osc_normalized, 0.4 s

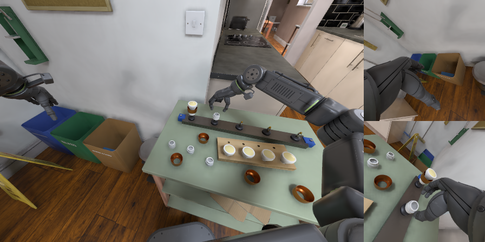R 564 -257 121, 0 0 -100, 49 87 0, 44, tips 12 11 105, 20 68 105, 6 67 105, -8 34 55, -18 32 49. L 527 380 222, 0 0 -100, -88 -48 0, 81, tips 13 10 103, 18 -89 104, 3 -90 105, -11 -90 102, -24 -88 86. Base. Head -9 44. Camera 134 -12 491, 70 -11 -70, -15 -99 0

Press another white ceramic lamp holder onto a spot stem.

[0.000, 0.000, 0.000, 0.000, 0.000, 0.000, -0.10, 0.000, 0.000, 0.000, 0.000, 0.000, 0.000, 0.000, 0.000, 0.000, 0.000, 0.000, 0.000, 0.000, 0.000, 0.000, 0.000, 0.000, 0.000, 0.000, 0.000, 0.000, -1.00, 0.000, 0.000, 0.000, 0.000, 0.000, 0.000, 0.000, 0.000, 0.000, 0.000, 0.000, 0.000, 0.000, 0.000, 0.000, -0.003, 0.000, -0.005, 0.000, 0.000]
